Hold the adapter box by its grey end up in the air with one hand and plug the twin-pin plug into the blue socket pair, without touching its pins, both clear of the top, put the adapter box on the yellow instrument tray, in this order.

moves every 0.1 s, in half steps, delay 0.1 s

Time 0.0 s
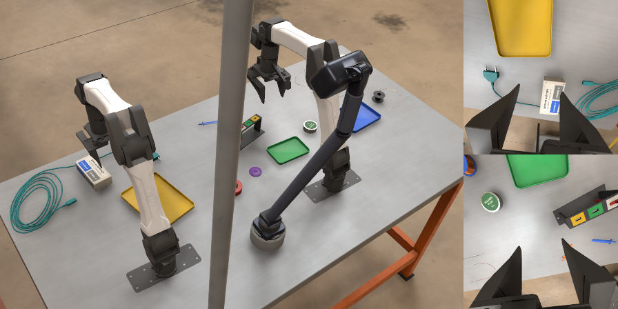C545 R549778592499600498416498446075 L426780513502600501417502445075

hold
L486498505505496508500
L463496514514490517500
L446494520523486526500
L434492521529484531500
L429492517532482535500
L431494515532484535500
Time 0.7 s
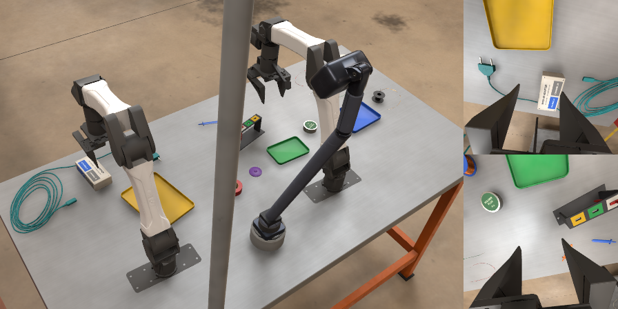C545 R549778592499600498416498446075 L422782514496600508419501442075

L437504512530484533500
L446514505525486528500
L456520500521486524500
L463518496516488520500
L470510497
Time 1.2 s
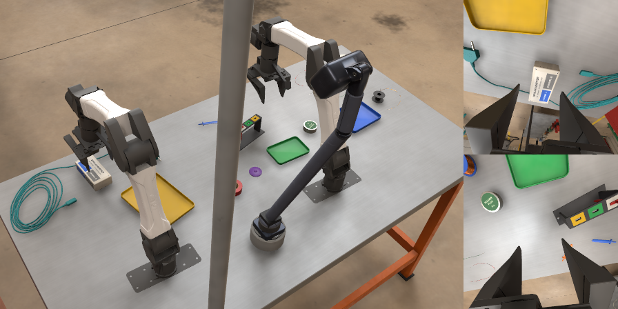C545 R549778592499600498416498446075 L415785513484597518423499437075

L474502497512490515500
L478496498
hold
hold
hold
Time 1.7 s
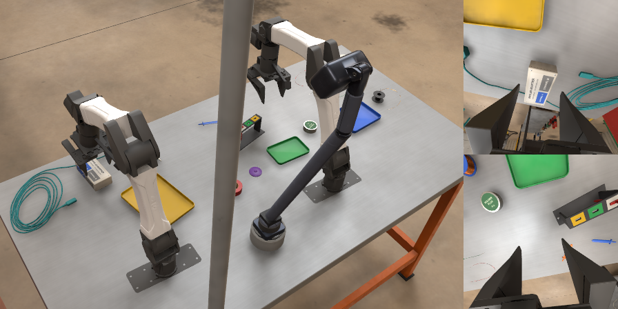C545 R549778592499600498416498446075 L413788513480596520424498435075

hold
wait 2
L484504502503498510500
L479520508503502512500
L479540508503504510500
L480558504501504508500
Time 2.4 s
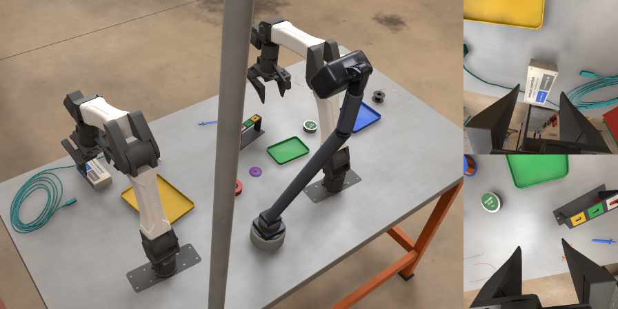C545 R549778592499600498416498446075 L412789513479595521424498435075

L486570497496504504500
L491578493494502503500
L493576491492502501500
L495566490492502501500
L495552490
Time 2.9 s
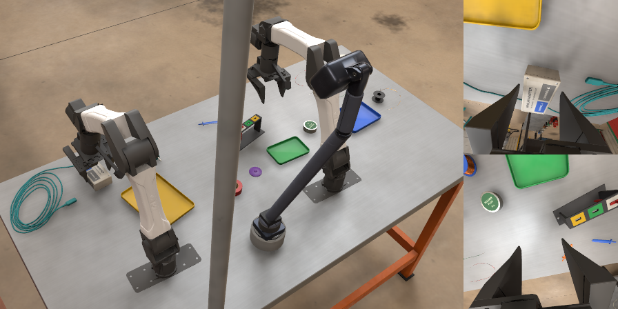C545 R549778592499600498416498446075 L412798513479595521423498436075

L493540493494502503500
L493532493
hold
hold
hold
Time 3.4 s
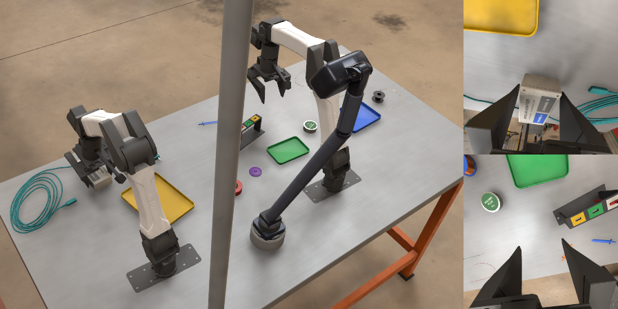C545 R549778592499600498416498446075 L412802513480596520423497436075

hold
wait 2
L495522490494500501460
L495522490494500501460
L495522490494500501460
L495522490494500503460
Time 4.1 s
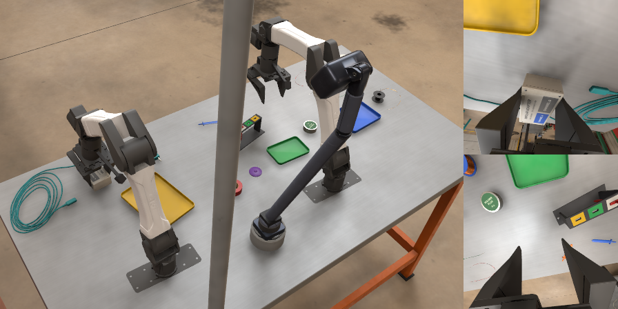C545 R549778592499600498416498446075 L412802513480596521423498436060

L495520490494500503490
L495522490494500503490
L495522490494500503490
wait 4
L507484491494498501500
L520446496494496501500
L526410503496490502500
L533378513502486504500
L546370536509486509500
L561380548515486511500
L583410550
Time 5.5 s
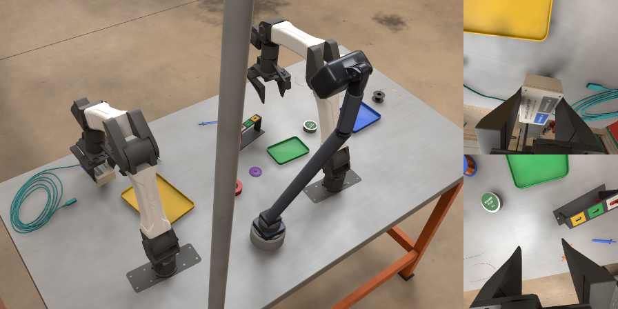C545 R549778592499600498416498446075 L417794515481596518424497435060

L601444546
L609474543500490502500
L609488543498488502500
L605494546498488502500
L603500548496488502500
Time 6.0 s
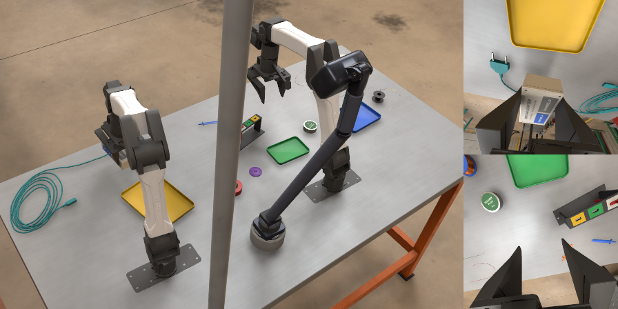C545 R549778592499600498416498446075 L436787524480596521424499435060

L600500552
L598502556
L600500554
L600496552
L600494554503488506500
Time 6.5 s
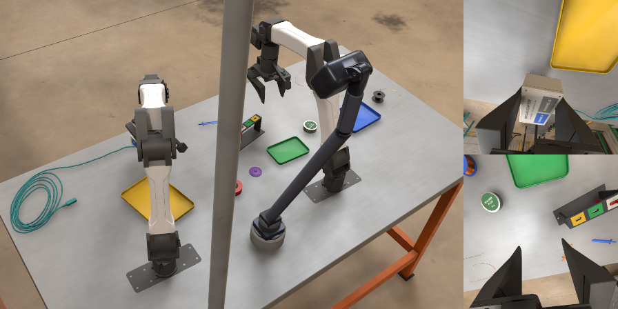C545 R549778592499600498416498446075 L458788533481596520424499435060

L602496558505490506500
L604506570510492503500
L600522578512496503500
L583554564508496503500
L561582544504498504500
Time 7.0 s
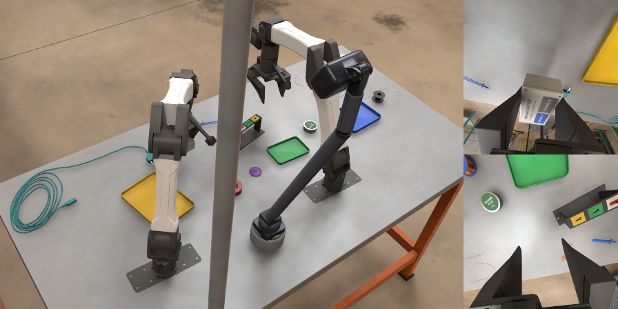C545 R549778592499600498416498446075 L479788544482596523423501436060

L535588531
L517578524505496506500
L504562516
L495548513
L495534511505496506500
